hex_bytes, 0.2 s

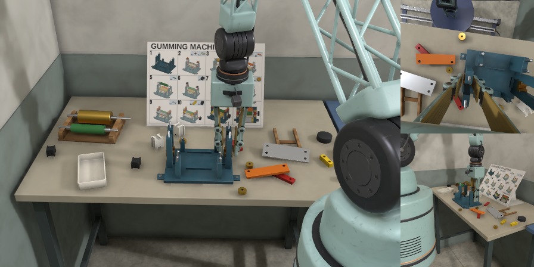R 94 740 1056, 0 100 0, -100 0 2, 33. Base. Camera 1627, 0 55 84, 100 -1 0

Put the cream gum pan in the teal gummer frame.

80A800711800800800D08800800800
